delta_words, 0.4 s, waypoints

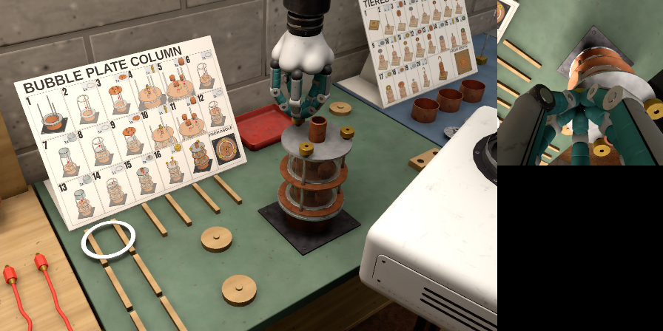R 94 447 773, 0 100 0, 34 0 -94, 10, tips 0 -13 146, 13 -5 147, 8 10 146, -7 11 147, -13 -3 147. Base. Camera 679, 0 60 80, 100 0 0

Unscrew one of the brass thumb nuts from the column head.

R up 3 cw 40 close 2t500500500i500501500m499500500r500499499l500500500
